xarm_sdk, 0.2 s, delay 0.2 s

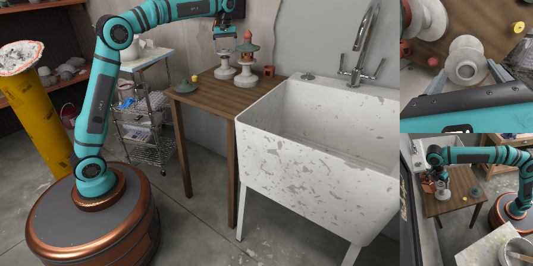R 882 -115 977, 0 0 -100, -76 64 0, 92. Camera -43 -983 1326, 52 64 -57, 74 -67 -7
arm.set_servo_cartesian([882.1, -114.7, 977.2, 180.0, -0.2, -130.1])
arm.set_gripper_position(710)

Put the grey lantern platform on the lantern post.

arm.set_servo_cartesian([881.7, -115.4, 969.1, 179.9, -0.2, -130.1])
arm.set_gripper_position(638)
